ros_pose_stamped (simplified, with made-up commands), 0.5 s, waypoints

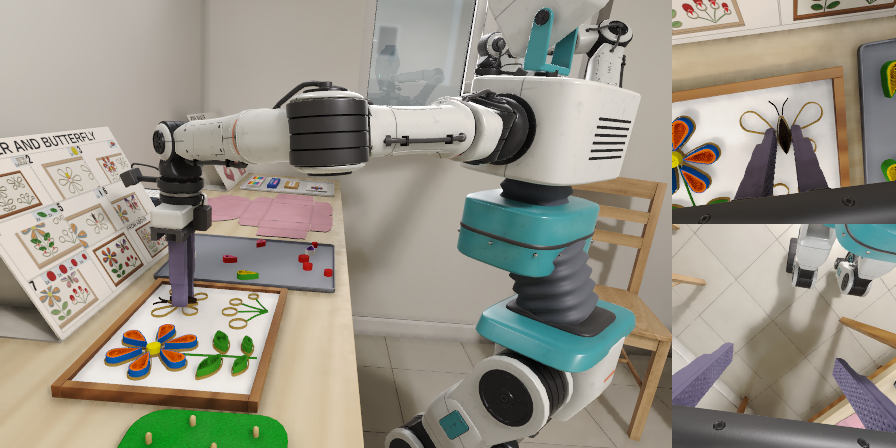R 312 -203 273, 0 0 -100, 0 100 0, 128. L 333 595 26, 0 0 -100, 75 -66 0, 20. Base. Camera -318 856 370, 71 -65 -28, -65 -75 9
right_pose: {position: {x: 0.3120, y: -0.2026, z: 0.2732}, orientation: {x: 0.000, y: 1.000, z: 0.001, w: 0.000}}
right_gripper: {position: 0.1280}
left_pose: {position: {x: 0.3332, y: 0.5955, z: 0.0261}, orientation: {x: 0.911, y: 0.411, z: -0.001, w: 0.002}}
left_gripper: {position: 0.0198}
base: {forward: 0.0000, left: 0.0000, turn_left: 0.000}

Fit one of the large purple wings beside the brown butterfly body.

right_pose: {position: {x: 0.3119, y: -0.2028, z: 0.2734}, orientation: {x: 0.000, y: 1.000, z: 0.001, w: 0.000}}
left_pose: {position: {x: 0.3366, y: 0.5838, z: 0.0497}, orientation: {x: 0.920, y: 0.391, z: -0.001, w: 0.002}}
left_gripper: {position: 0.0298}
